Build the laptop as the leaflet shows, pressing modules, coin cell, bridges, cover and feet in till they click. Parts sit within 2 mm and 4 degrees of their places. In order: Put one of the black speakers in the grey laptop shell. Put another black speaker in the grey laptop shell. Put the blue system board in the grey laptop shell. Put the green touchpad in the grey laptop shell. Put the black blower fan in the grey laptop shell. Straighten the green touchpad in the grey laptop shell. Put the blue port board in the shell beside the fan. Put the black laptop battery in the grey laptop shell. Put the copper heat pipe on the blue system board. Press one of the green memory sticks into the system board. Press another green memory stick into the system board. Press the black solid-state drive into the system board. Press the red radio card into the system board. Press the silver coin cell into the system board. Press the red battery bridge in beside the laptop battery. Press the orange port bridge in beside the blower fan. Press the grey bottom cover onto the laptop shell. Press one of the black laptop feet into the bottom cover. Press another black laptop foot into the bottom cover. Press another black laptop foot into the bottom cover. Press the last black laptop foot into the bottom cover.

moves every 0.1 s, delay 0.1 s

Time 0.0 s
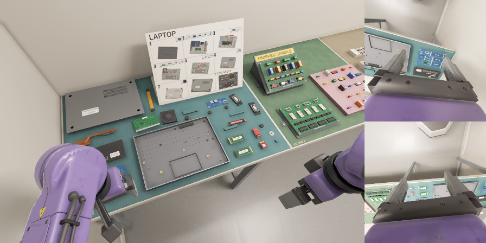C557 R572618278500600500409500458094e652583260 L461626274500600500409500458094e475565191

hold
R500497500 L500497500
R500490500e500491500 L500491500e500491500
R500481500e500481500 L500481500e500482500
R500472499e500473499 L500472500e500474500
R500468499e499470499 L500468499e501472500
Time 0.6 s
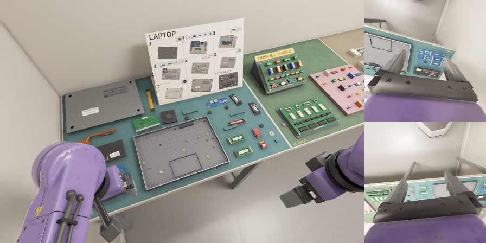C557 R572614278500600500409500458094e652578260 L461623274500600500409500458094e475560191

R500469499e499471499 L500468499e501472500
R500471500e500472500 L500471500e501473500
R500476501e501474501 L500475500e500473500
R500483501e501479502 L500483500e499477500
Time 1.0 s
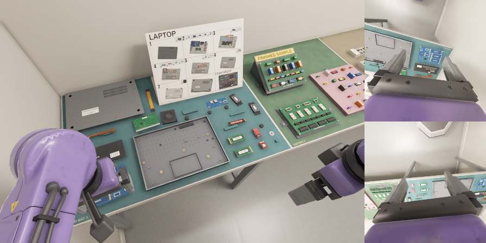C557 R572603278500600500409500458094e651568259 L461611274500600500409500458094e475551191

R500491500
hold
hold
hold
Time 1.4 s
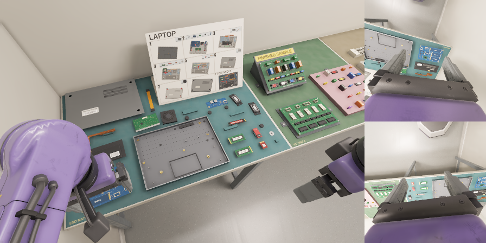C557 R572601278500600500409500458094e652565260 L461609274500600500409500458094e475548191

hold
hold
B503500496
B511500483
B523499465
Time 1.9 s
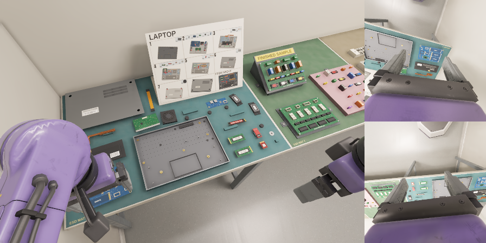C557 R572601278500600500409500459094e652565260 L461609275500600500409500459094e475548194

R501501504 L501502505 B535498448
B543498438
R502502505 L502502506 B547497434
B547497433
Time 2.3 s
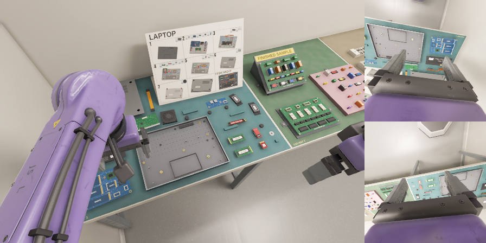C557 R585601293500600500403500475094e660565260 L475610309500600500403500475094e474548225

L501498498 B542498439
R501499497 B533498452
B522499468
B511500487
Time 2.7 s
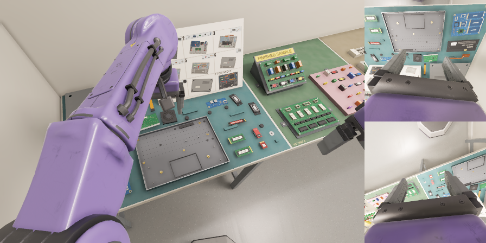C557 R597601302500600500401500489094e667566258 L490610333500600499401500489094e478548251

R498498497 L497498496 B511500508
B523500525
R496500501 L496500500 B539501542
L497505507 B551502554
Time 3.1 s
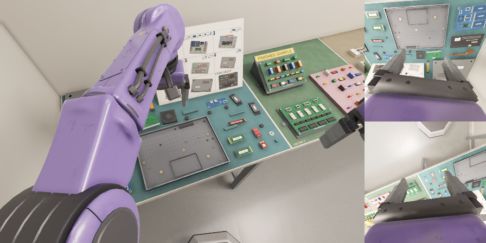C557 R594600307499600501401500486094e663565273 L486608335500600501401500486094e474548255

B556503559
B555503555
B545502546
B531501531
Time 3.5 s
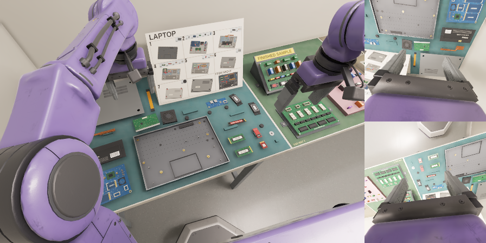C557 R569602339500600499405500469094e646565310 L458610348500600499405500469094e463548263

B513500514
R505498496 L504497497
L504497497
hold
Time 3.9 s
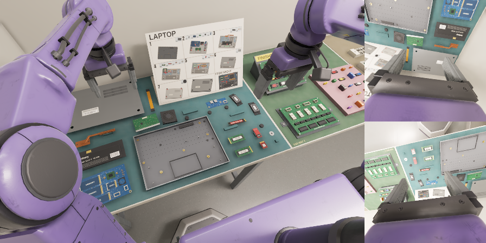C557 R566601342500600500406500467094e644565316 L454609347500600500406500467094e462548264

hold
hold
hold
hold
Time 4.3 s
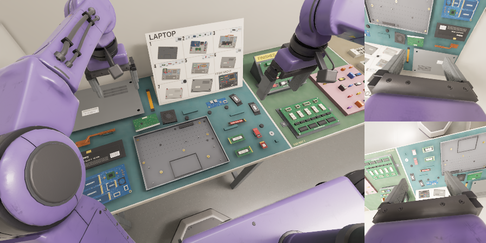C557 R566601342500600500406500467094e644565315 L454609348500600500406500467094e462548264

hold
R501500502500497500461
R502500507500493500500
R506500517500483500500
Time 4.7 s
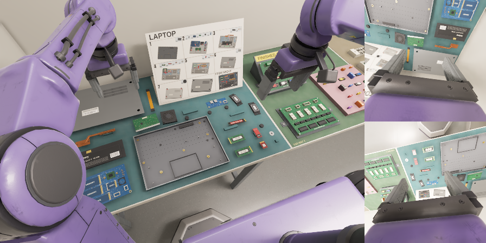C557 R566601342500600500407500464061e644566316 L455609347500600500406500467094e462548264

R511502526500472500500
R516508536500461500500
R518517543500454500500e504529521
R519534547500450500500e506539524
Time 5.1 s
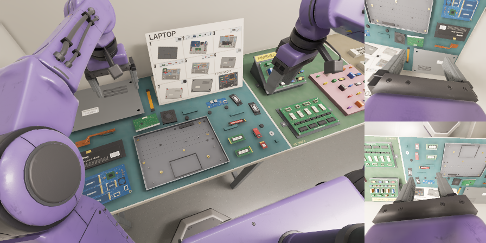C557 R569602350500600500422499437055e644571320 L455609347500600500406500467094e462548264

R520549548500448500500e507546523
R520563548501448500500e508549520
R520569547501448500500e507549516
R519573546501450500500e505548514
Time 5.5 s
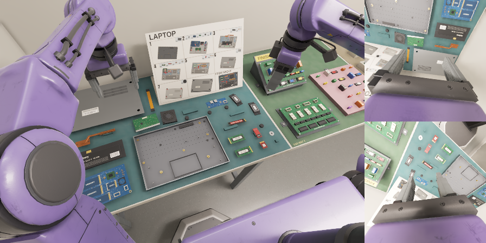C557 R575618366500600499470499405055e646586328 L455609347500600500406500467094e462548264

R518574543501453500500
R515575534501462500500
R510575524501473500500
R506574513501485500500
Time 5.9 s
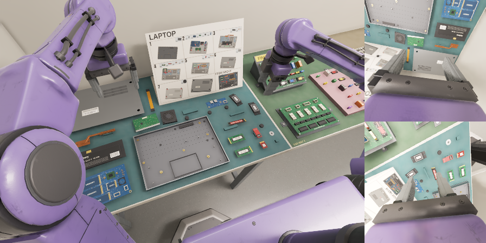C557 R580642380500600499520499402055e647600331 L455609347500600500406500467094e462548264

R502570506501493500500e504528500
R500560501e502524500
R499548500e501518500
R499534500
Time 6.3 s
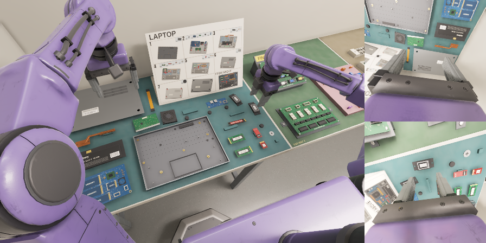C557 R581664382500600499529499404055e647607331 L455609347500600500406500467094e462547264

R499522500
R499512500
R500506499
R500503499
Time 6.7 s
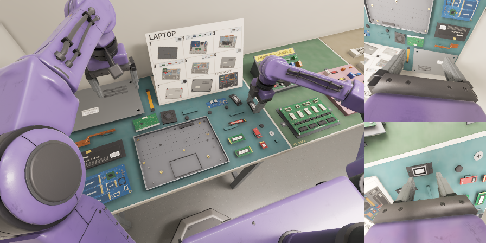C557 R581672382500600499529499404055e647609331 L455609347500600500406500467094e462548264

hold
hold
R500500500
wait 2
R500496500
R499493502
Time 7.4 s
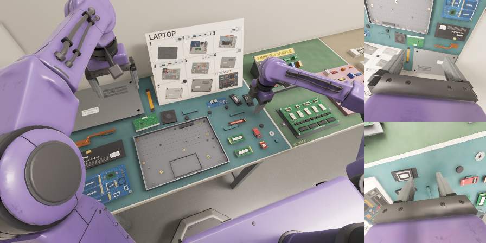C557 R581672382500600499529500404055e647609331 L455609347500600500406500467094e462548264

R496491510
R492492520
R488496532
R486500537
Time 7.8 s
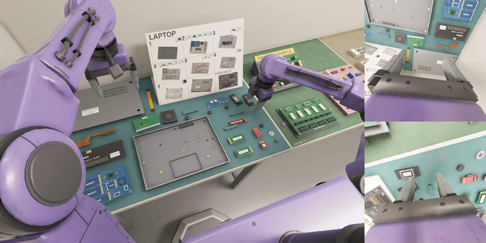C557 R579670387500600499529499404055e643608334 L455609347500600500406500467094e462548264

R489505529
R494508517
R498508506
Re499507500
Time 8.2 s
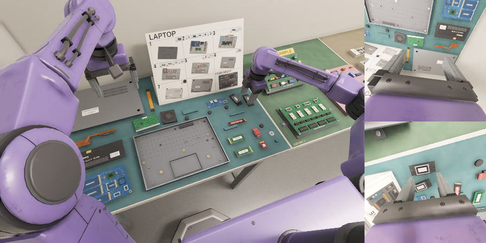C557 R576672395500600499529499404055e636609338 L454609347500600500406500467094e462548264

hold
hold
R500500500
hold
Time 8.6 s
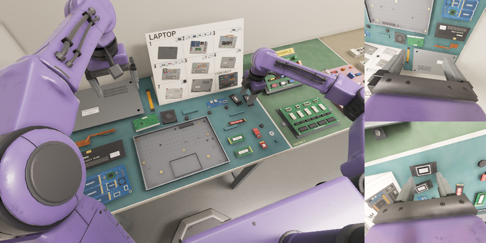C557 R576672395500600499529499404055e637610338 L455609347500600500406500467094e462548264

hold
hold
R500502500501500500500
R500504500
R500508500
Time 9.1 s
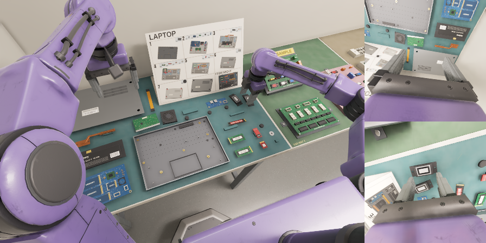C557 R576673395500600500529500404055e637610338 L455609347500600500406500467094e462548264

R500512500
R500513500
R500511501
R500507501
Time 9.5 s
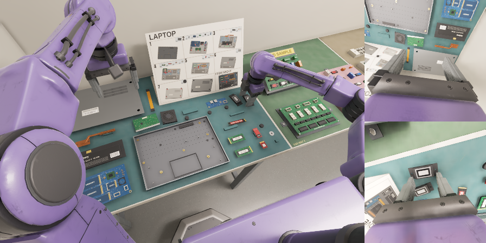C557 R576677395500600500529500404055e637611338 L455609347500600500406500467094e462548264

hold
hold
R500501499500500500486
hold
